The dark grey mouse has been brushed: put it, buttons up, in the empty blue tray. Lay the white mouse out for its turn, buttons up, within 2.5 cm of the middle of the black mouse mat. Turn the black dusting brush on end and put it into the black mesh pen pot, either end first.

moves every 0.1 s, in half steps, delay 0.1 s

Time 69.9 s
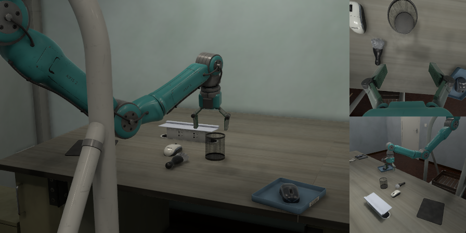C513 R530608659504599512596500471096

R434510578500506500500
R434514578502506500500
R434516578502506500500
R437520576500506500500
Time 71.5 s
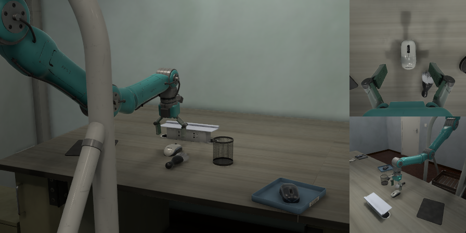C513 R496627701505599511592500460096

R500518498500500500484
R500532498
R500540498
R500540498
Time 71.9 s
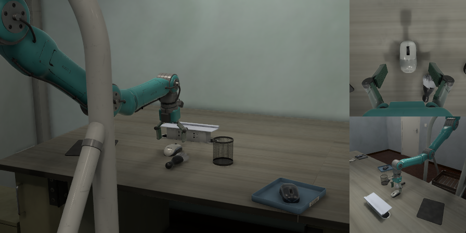C513 R496633701505599511592500460090

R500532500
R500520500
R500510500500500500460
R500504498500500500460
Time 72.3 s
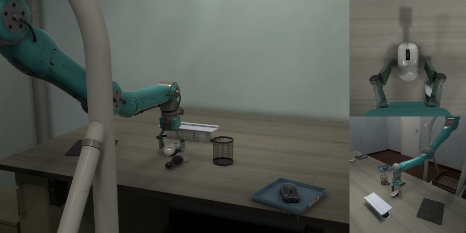C513 R497639701505599511592500460078

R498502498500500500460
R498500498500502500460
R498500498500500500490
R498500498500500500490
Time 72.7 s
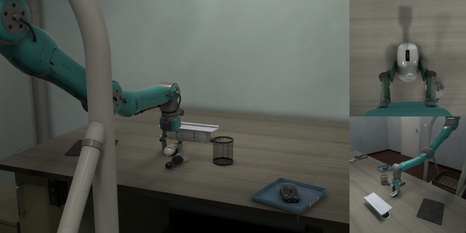C513 R497640701505599511591500460055

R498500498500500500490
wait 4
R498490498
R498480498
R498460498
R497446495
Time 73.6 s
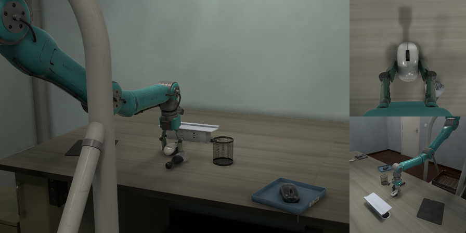C513 R497638701505599511591500460055

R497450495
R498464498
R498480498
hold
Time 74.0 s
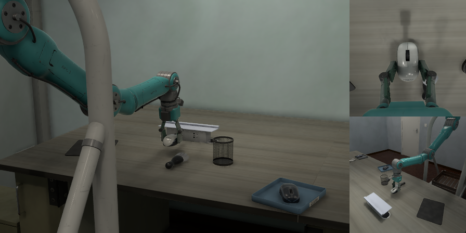C513 R496629701505599511591500460055

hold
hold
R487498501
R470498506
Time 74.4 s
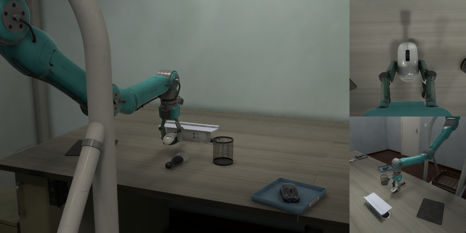C513 R496628701505599511591500459055

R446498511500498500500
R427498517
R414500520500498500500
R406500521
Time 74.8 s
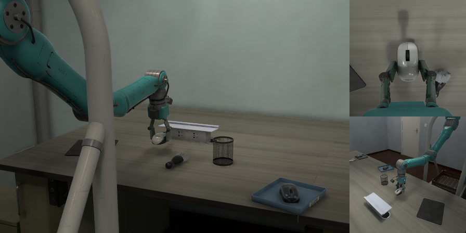C513 R483628704505599511592499460055

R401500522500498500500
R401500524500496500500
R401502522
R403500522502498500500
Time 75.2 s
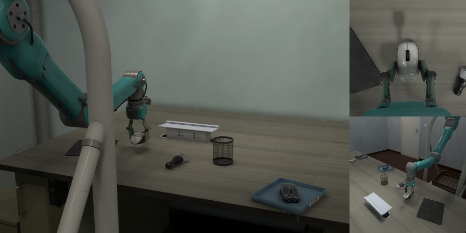C513 R461629709505599511593499462055

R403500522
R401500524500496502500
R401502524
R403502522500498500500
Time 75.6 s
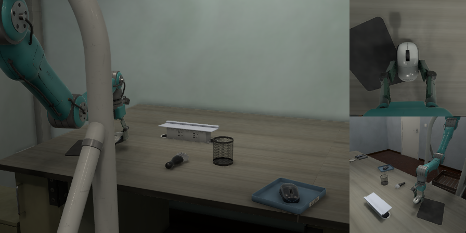C513 R439630715505599511593499464055

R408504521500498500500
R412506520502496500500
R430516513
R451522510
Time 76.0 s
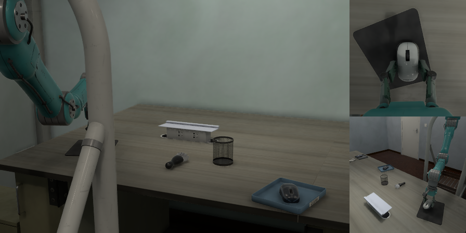C513 R419633719505599511594499466055

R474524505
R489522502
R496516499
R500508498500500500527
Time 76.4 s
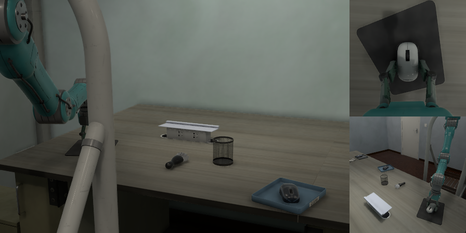C513 R414638721505599511594499466055

hold
R500498498
hold
hold
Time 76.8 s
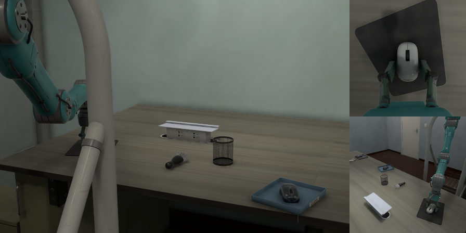C513 R414639721505599511594499466066

hold
hold
hold
R500496498
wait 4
R501496496
hold
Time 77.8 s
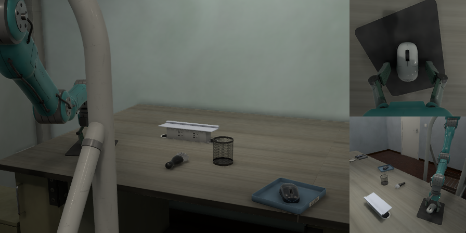C513 R414639721505599511594499466083

hold
hold
R500486498
R503474497
R510460490
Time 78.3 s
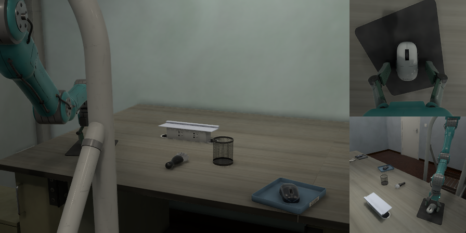C513 R414638721505599511594499466083

R520450482
R538450467502502498500
R555458453505504497474
R566470443505506497500
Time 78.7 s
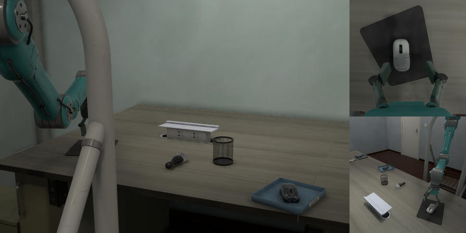C513 R419629717505599512594499466083

R573478436505506497500
R578484433505504497500
R580488433505504497500
R580492431505506497500
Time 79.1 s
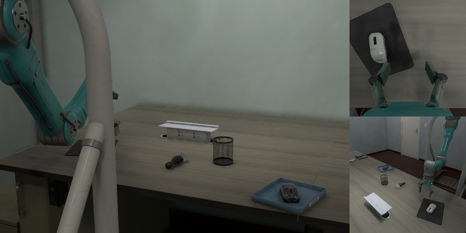C513 R434623703508598517593499462083

R578494431505506497500
R578494433505506497500
R578496433507506497500
R578498433507504497500
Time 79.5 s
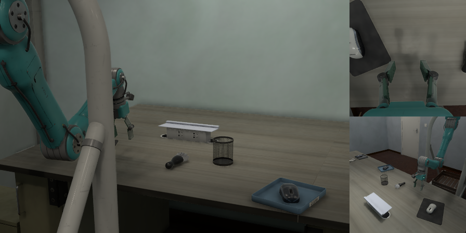C513 R452622689510597521591499458056

R576500432505504497500
R576500432505506497500
R578502433505506497500
R578504433505506497500
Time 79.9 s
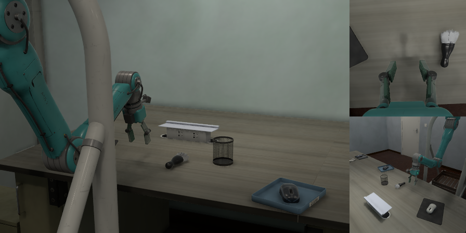C513 R469622674512596525589500455057

R575506434505504497500
R568508439505504497500
R558508447505504497500
R543508462503504497500
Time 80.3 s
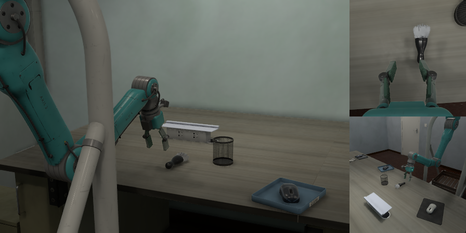C513 R486624660515595528588501452057

R528504475
R513502486
hold
hold
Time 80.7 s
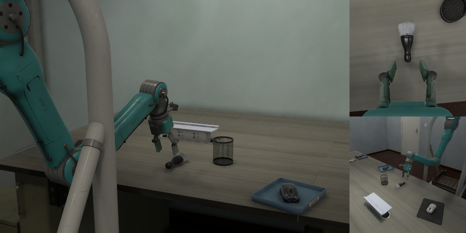C513 R493626654517594530587500451057

hold
hold
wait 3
R498508502
R499520504502500500490
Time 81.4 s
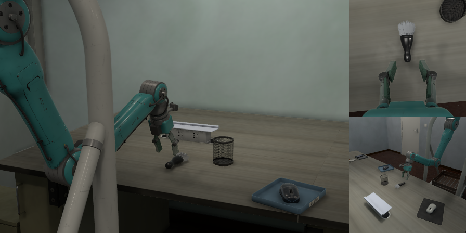C513 R493626654517594529587500450057

R501532504
R501540504
R501540504
R503534505
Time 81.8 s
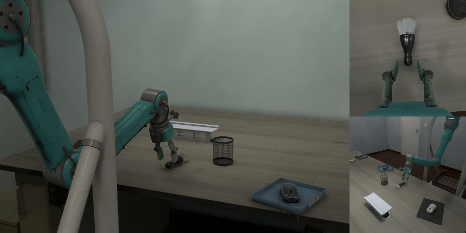C513 R493634655516594530587500450047

R502522502
R500510500500500498460
R500504500500500498460
R500502500500500500461
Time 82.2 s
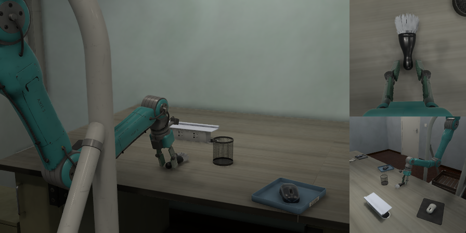C513 R494639656517594530587500450031

hold
hold
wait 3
R498490498
R498478498
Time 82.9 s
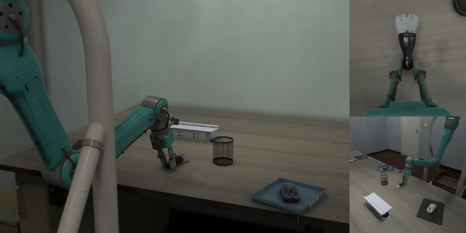C513 R494639656517594530587500450023

R497460495
R495448493
R497452493
R497464493
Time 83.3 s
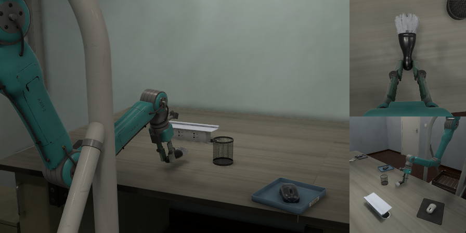C513 R493632655517594530587500450023

R499480496
hold
hold
hold
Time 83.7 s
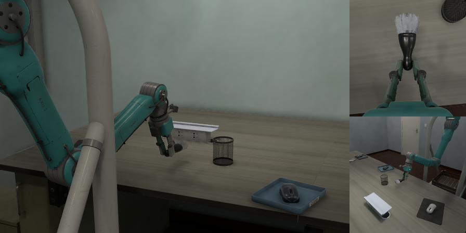C513 R493627655517594530587500450023

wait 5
R500492498497498497500
R502484498493494496500
R504474499487488495500
R506466499479484493500
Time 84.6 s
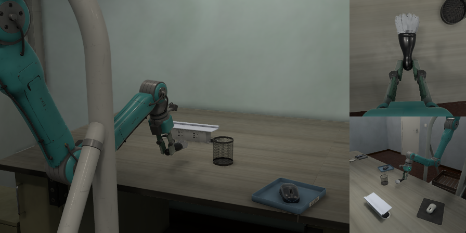C513 R493626655518595526588496454023

R510460500473480490500
R512456501472478490500
R512452503472478488500
R514452503472478486500
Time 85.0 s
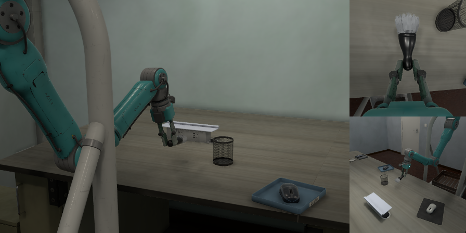C513 R496617655522597510594482470023

R516454503475478484500
R518454504477478483500
R520452504476478480500
R522454505476478480500
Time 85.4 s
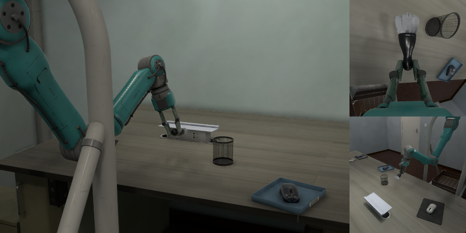C513 R500607656533594496594467491023

R523456507476478480500
R525458507473478484500
R525460507470480485500
R525464505470480489500
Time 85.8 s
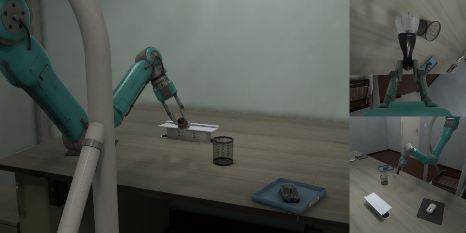C513 R505598658547587484588455515023

R525468507469482493500
R527470508468482495500
R527474508468482495500
R529476508468482495500
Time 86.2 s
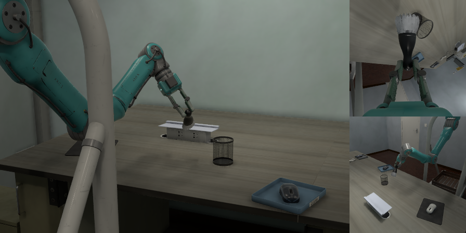C513 R511591660554579471582458539023

R532478511468480495500
R534480511469480493500
R536482512471478492500
R540486513472476490500
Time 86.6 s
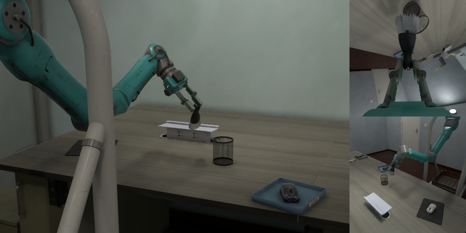C513 R519587663562568461573467560023

R542490513472476488500
R540494513472478488500
R540496515474478488500
R542500515473476490500
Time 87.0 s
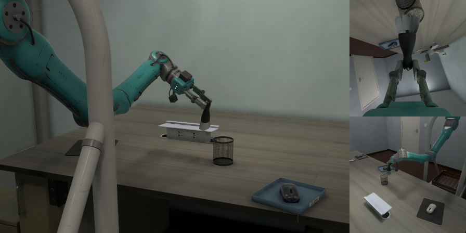C513 R528586666574554459559477577023

R542504515472476490500
R540506515472476488500
R536508512476478489500
R530508511477480491500
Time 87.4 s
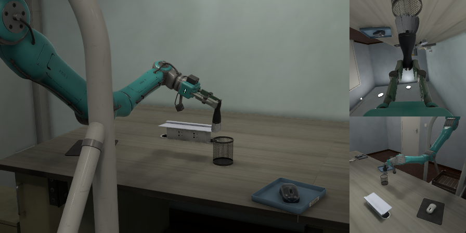C513 R538587670585539463543491590023

R521506507483486494500
R513504505491490496500
hold
hold
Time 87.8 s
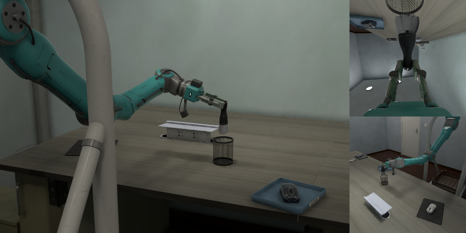C513 R542589672589531468534500594023

R498498498500500500500
hold
R500498498
R500508498
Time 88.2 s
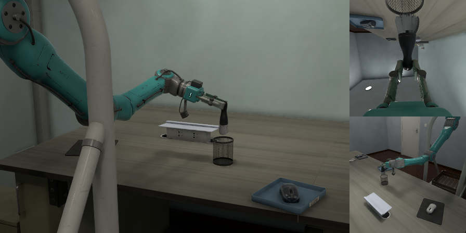C513 R542589672589531468534500594023

R498520498
R498538498
R498552498
R498558498
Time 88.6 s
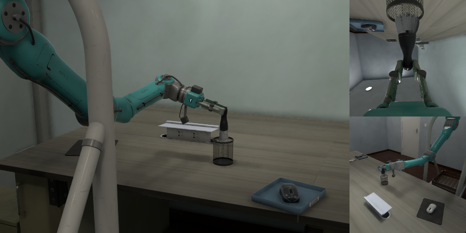C513 R542596672589531468534500594023

R498558498
R498556498
R500552498
R500540498
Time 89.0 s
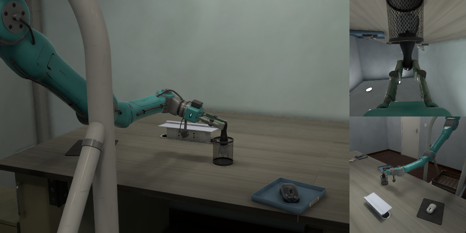C513 R542610672590531468534500594023

R498528500
R498516500
R498508498500500500518
hold
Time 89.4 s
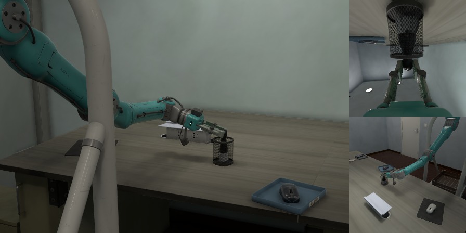C513 R542616672590531468534500594023

hold
hold
hold
hold
